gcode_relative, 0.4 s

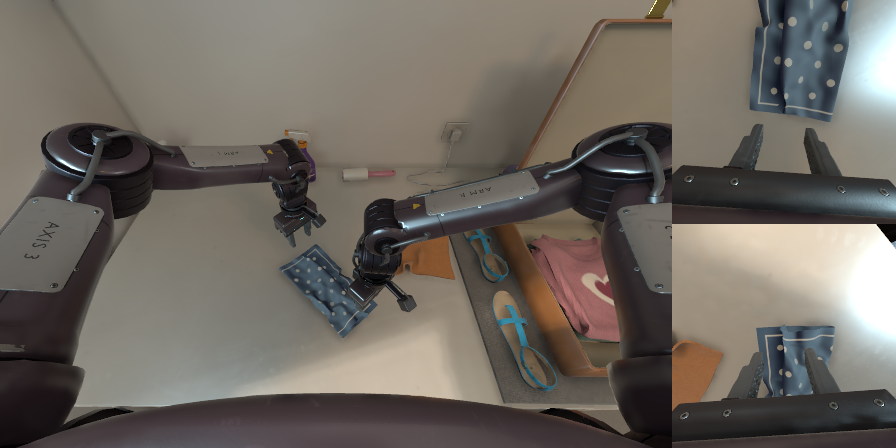R 375 -79 114, 0 0 -100, -71 71 1, 47. L 562 106 114, 0 0 -100, -71 71 1, 47. Base. Head 0 52. Camera 133 0 726, 62 0 -79, 0 -100 0

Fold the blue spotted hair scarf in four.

T1 G91 G1 X6.5 Y-4.1 Z-1.3 A0.1 B0.1 C9.8 S43.9
T2 G91 G1 X4.3 Y-8.5 Z-0.6 A0.0 B0.1 C9.9 S44.0
